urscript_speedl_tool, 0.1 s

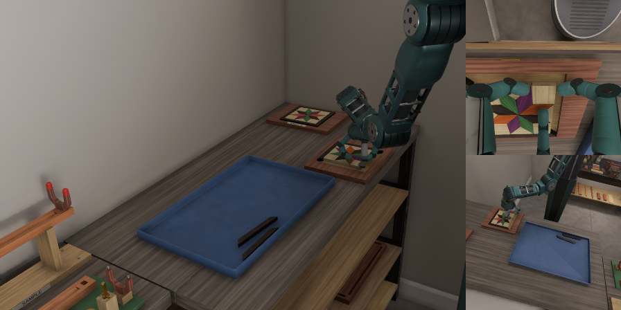R 374 765 1495, -6 100 1, -89 -5 -44, 48, tips 0 -33 137, 28 16 137, -28 16 137. Base. Camera 791, -2 43 90, 100 5 0

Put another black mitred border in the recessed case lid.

speedl(in_tool([-0.017, 0.044, -0.038, 0.06, -0.06, -0.18]), a=5)
rq_move(171)
set_thumb([0.000, 0.000, 0.000])
set_index([0.000, 0.000, 0.000])
set_middle([0.000, 0.000, 0.000])
set_base([0.000, 0.000, 0.00])
